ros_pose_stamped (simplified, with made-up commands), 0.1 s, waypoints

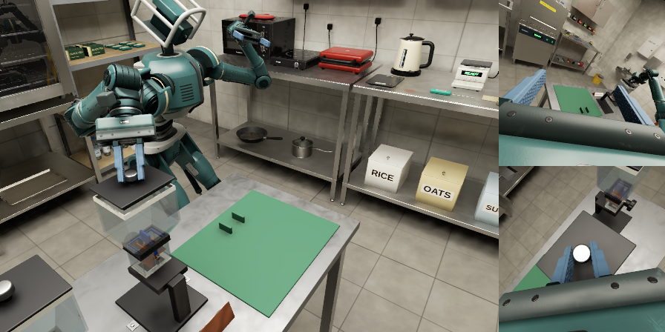R 404 -741 386, 36 -56 -75, -83 -55 1, 27. L 354 120 497, 69 -72 -7, -67 -68 30, 110. Base. Camera 835 -1182 738, -32 80 -51, 93 36 -2
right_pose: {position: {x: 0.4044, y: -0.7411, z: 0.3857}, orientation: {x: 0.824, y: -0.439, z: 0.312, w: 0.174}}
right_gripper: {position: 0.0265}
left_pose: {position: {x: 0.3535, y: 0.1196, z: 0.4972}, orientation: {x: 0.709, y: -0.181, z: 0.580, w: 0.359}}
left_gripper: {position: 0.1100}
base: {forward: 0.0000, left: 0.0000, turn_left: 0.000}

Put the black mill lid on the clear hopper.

right_pose: {position: {x: 0.4040, y: -0.7408, z: 0.3701}, orientation: {x: 0.825, y: -0.439, z: 0.311, w: 0.174}}
right_gripper: {position: 0.0186}
left_pose: {position: {x: 0.3535, y: 0.1198, z: 0.4972}, orientation: {x: 0.709, y: -0.181, z: 0.580, w: 0.359}}
base: {forward: -0.0002, left: 0.0000, turn_left: 0.000}
